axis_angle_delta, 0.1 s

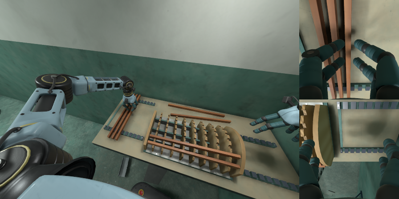R 532 -360 227, 0 0 -100, 14 -99 0, 112, tips 19 -66 131, 19 66 131, -19 66 131, -19 -66 131. L 511 355 59, 0 -1 -100, 12 -99 1, 15, tips 19 16 131, 19 -15 131, -19 -16 131, -19 15 131. Base. Camera 129 34 620, 65 29 -70, 41 -91 0

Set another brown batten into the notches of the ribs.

right position: 0.0 0.0 0.0; thumb: 0.0 0.0 0.0; index: 0.0 0.0 0.0; middle: 0.0 0.0 0.0; ring: 0.0 0.0 -0.1
left position: 0.1 -0.1 -0.1; gripper: 1.5; thumb: 0.0 -0.1 0.0; index: 0.0 0.0 0.0; middle: 0.0 0.0 0.0; ring: 0.0 0.0 0.0
base: 0.0 0.0 0.0
